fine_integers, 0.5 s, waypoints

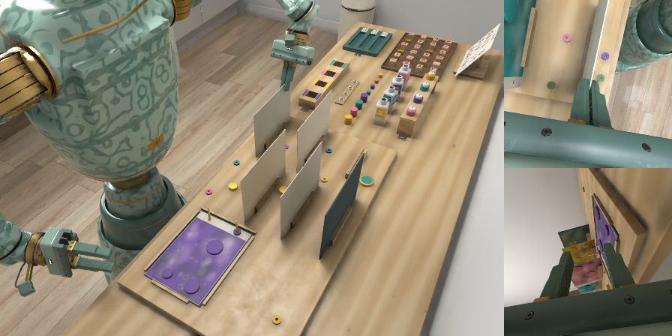R 279 -317 83, 89 42 -18, -15 -9 -98, 40. L 351 347 156, -1 -42 -91, -100 0 1, 1. Base. Camera 820 -575 813, -39 61 -69, 86 52 -3
27942,-31738,8269,-15459,9639,-8239,4038,35062,34705,15624,19789,-19752,4298,93,0,0,0

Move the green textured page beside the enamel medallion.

27900,-31755,8279,-15454,9636,-8242,4038,34858,34771,18924,19788,-19750,4296,60,-1,1,2
